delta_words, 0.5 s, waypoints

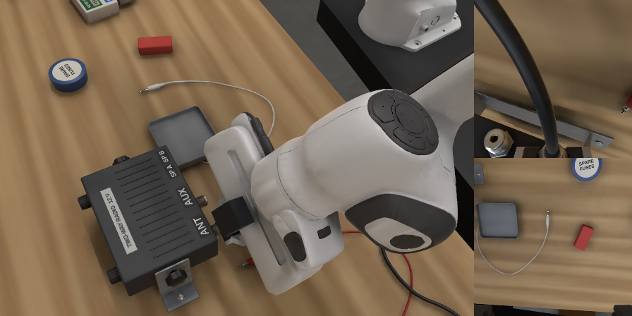R -136 331 610, -5 99 -12, -46 8 88, 80. L 4 560 289, -55 84 6, 43 34 -84, 17. Camera 619, 2 82 57, 100 -3 0

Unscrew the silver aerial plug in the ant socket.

R down 1 near 1 tipaway 0 L down 3 near 1 tipaway 20 tipleft 10 open 10
